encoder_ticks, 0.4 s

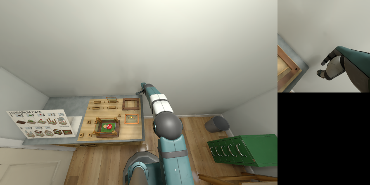R joints -91 64 64 12 -2, 32 748 1027, 3 6 -100, -5 100 6, 10, tips 15 29 124, 15 65 125, 6 44 74. Torso joints 816. Base. Head 85 56. Camera -55 244 1756, 5 56 -83, 100 -9 0
1012,2772,2778,2184,2020,10,15,29,124,15,65,125,6,44,74,816,0,0,2048,3015,2685

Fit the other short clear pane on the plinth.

1010,2774,2775,2185,2021,10,15,29,124,15,65,125,6,44,74,816,-19,0,2034,3015,2685
